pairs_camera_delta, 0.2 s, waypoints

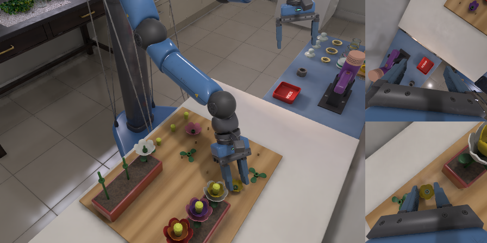R 151 169 770, 22 95 21, -92 27 -27, 39. L 373 -260 907, 17 85 50, -96 2 29, 94. Base. Camera 711, 0 -71 -71

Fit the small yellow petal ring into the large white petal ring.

R: position x=-19 y=-34 z=-28 rotation rx=+0.0 ry=+4.9 rz=+4.9 grip=-3 | L: position x=+1 y=+0 z=-1 | base forward=+0 left=-1 turn_left=+0.0
